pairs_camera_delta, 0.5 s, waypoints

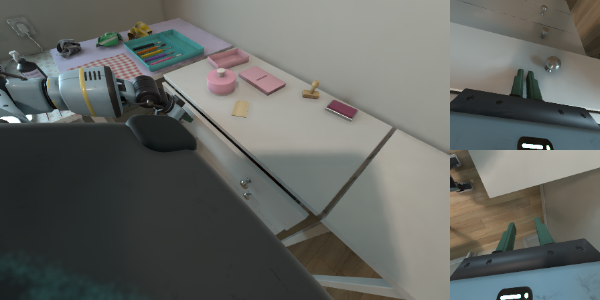R 469 224 184, 14 47 87, 76 -61 21, 40. L -149 -129 675, 40 20 89, -65 -63 43, 8. Base. Head 50 54. Camera 1227, 0 -59 -81

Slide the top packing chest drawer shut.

R: position x=+0 y=+0 z=+1 | L: position x=+7 y=-4 z=+3 rotation rx=+0.2 ry=+0.2 rz=-0.1 grip=+1 | base forward=+0 left=+0 turn_left=+0.0
